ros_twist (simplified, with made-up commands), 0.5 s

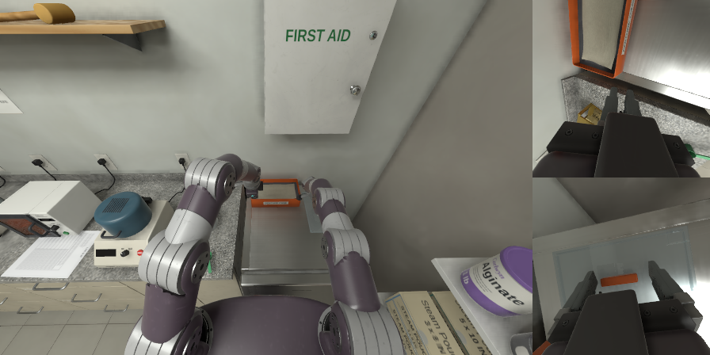R 614 -319 41, 4 -47 -88, -100 -1 -4, 94. L 586 54 195, 34 1 -94, -94 -1 -34, 16. Base. Camera 27 -2 846, 72 -1 -70, -1 -100 0

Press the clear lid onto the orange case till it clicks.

right_twist: {linear: {x: 0.000, y: -0.001, z: -0.019}, angular: {x: 0.00, y: 0.00, z: 0.00}}
right_gripper: {position: 0.094}
left_twist: {linear: {x: 0.000, y: 0.000, z: 0.000}, angular: {x: 0.00, y: 0.00, z: 0.00}}
left_gripper: {position: 0.016}
cmd_vel: {linear: {x: 0.000, y: 0.000}, angular: {z: 0.000}}
